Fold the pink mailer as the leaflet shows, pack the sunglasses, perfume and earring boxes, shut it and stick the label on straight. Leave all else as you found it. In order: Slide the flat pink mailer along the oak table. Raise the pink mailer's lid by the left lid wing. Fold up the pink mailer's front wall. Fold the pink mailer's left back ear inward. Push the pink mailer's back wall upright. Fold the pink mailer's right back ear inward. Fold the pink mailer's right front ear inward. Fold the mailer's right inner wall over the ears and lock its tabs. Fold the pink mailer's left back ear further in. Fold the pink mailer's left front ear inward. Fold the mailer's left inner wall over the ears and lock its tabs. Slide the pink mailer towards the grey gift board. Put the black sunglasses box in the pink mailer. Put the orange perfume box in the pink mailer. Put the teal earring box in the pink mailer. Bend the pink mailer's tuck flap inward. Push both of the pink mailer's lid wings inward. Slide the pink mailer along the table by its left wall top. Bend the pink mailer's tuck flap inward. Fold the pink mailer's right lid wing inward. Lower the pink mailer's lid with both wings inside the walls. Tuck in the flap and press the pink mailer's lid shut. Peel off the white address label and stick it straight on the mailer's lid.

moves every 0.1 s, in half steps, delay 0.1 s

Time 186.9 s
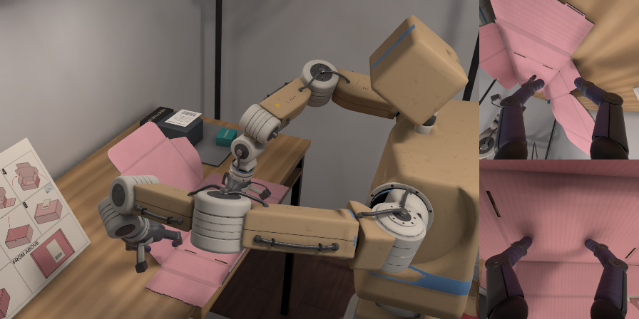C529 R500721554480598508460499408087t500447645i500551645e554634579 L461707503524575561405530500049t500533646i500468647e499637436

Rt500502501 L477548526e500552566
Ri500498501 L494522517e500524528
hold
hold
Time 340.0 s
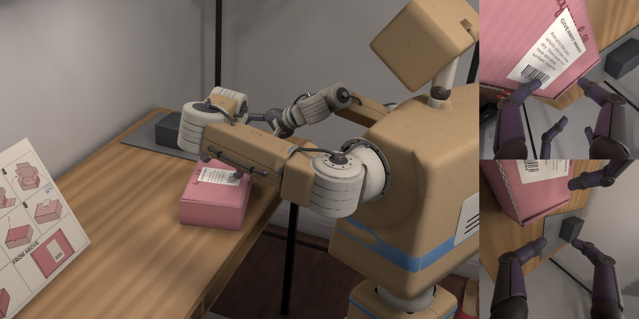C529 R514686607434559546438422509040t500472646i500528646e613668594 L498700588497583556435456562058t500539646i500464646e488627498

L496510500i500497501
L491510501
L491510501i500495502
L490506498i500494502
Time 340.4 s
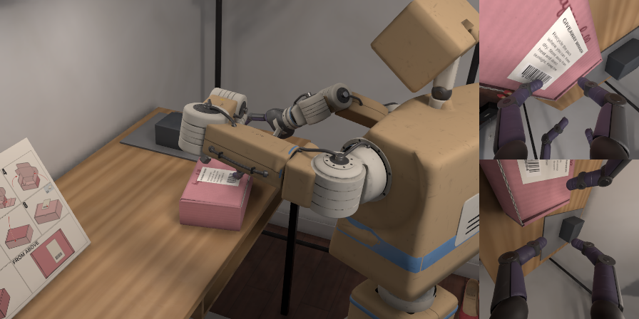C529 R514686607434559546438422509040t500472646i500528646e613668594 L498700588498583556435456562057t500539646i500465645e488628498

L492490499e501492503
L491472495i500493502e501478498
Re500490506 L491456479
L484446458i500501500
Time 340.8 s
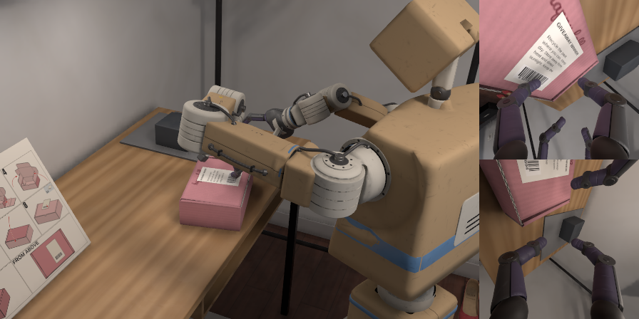C529 R514686608434559546437422509040t500472646i500528646e613668594 L496698588497583555435456562062t500539646i500460647e488625497

L470452428
L458460403
L450464389
L453464392
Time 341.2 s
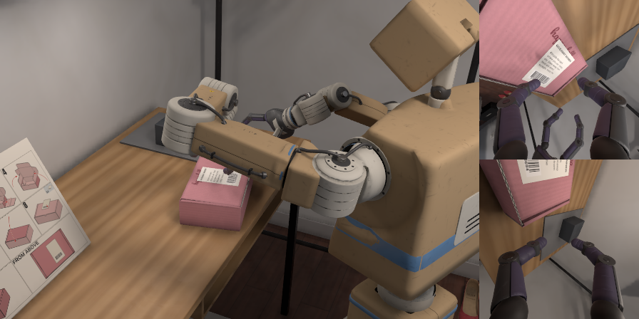C529 R514686607433559546438422509040t500472646i500528646e613667595 L490689575496583556435455561062t500539646i500461647e480620483

L464472416
L476478439
L489488468498500499500
L497494490
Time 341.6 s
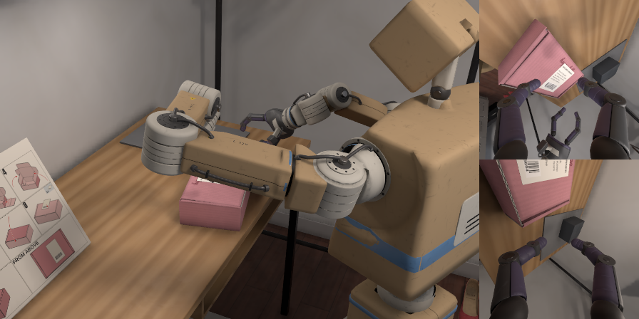C529 R514686607434559546437422509040t500472646i500528646e613667595 L481683556496582556435455561061t500539646i500461647e475618463

hold
hold
R514478503 L509482482
R525456507 L515466465
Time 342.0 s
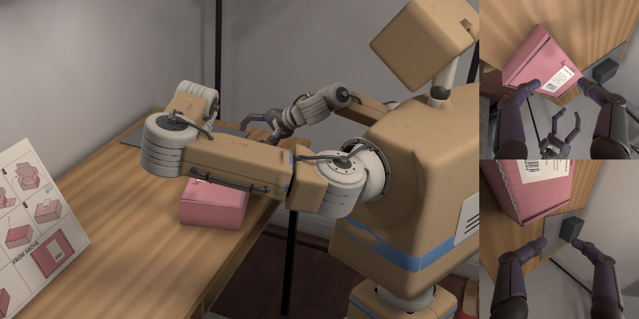C529 R514686607434559546437423509040t500472646i500528646e613667594 L481683555496583556435456561061t500539646i500461647e475617462

R536436512 L522450448
R540426518 L525444441
R536436518e456520436 L520450448
R529452513e460516437 L516462459
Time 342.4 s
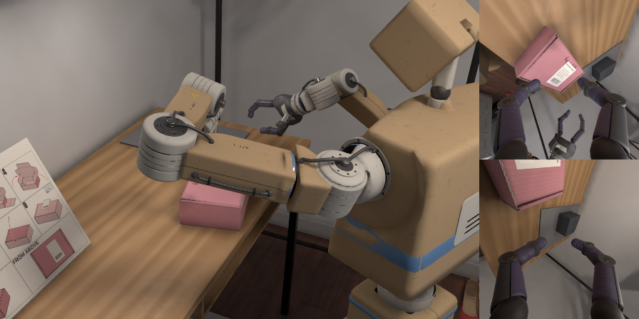C529 R520675610433558546438422508040t500472646i500528646e610671588 L484674546496582557435455561061t500539646i500461647e475614454

R519474507e477508465 L510478480
Re494500493
hold
L504498500
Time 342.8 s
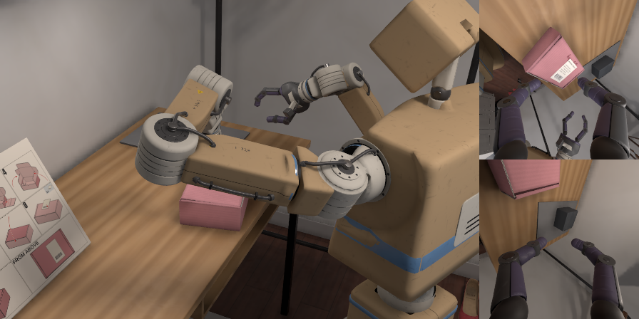C529 R523669612433559546437422509040t500472646i500528646e604673578 L486669541496583556435455561061t500539646i500461647e476612449

hold
hold
R505496498
R506496496
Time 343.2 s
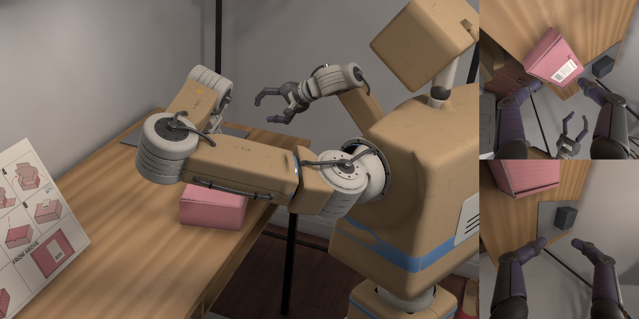C529 R523669612434559546437422509040t500472646i500528646e604674578 L486669540496583556435456561061t500539646i500461647e476612449

hold
hold
R504496500
hold
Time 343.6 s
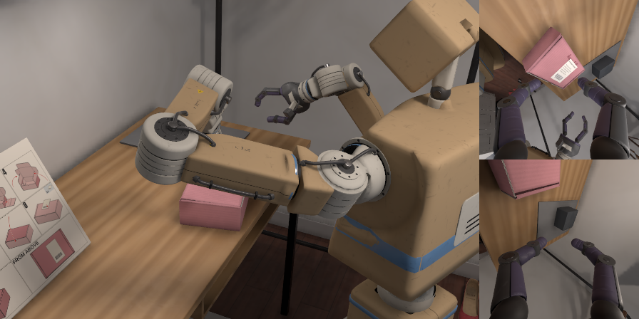C529 R524669611434559546437422509040t500472646i500528646e604674577 L486669540496583556435456561061t500539646i500461647e476612449

hold
hold
hold
hold
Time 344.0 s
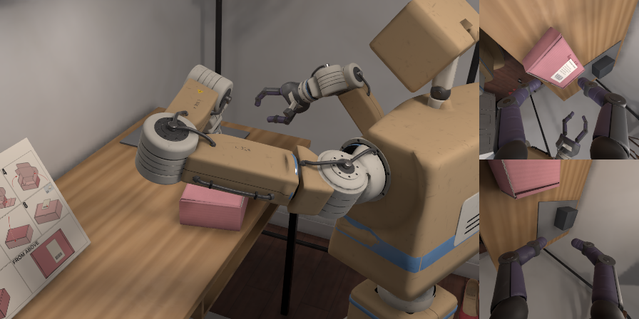C529 R524669612434559546437422509040t500472646i500528646e604674577 L486669540496583556435456561061t500539646i500461647e476612449

hold
hold
hold
hold
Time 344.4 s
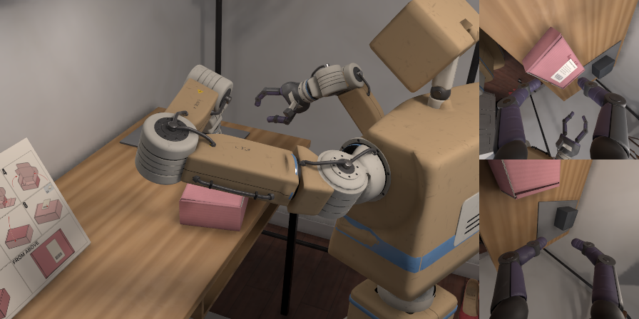C529 R524669612434559546437422509040t500472646i500528646e604674578 L486669540496583556435456561061t500539646i500461647e476612449

done
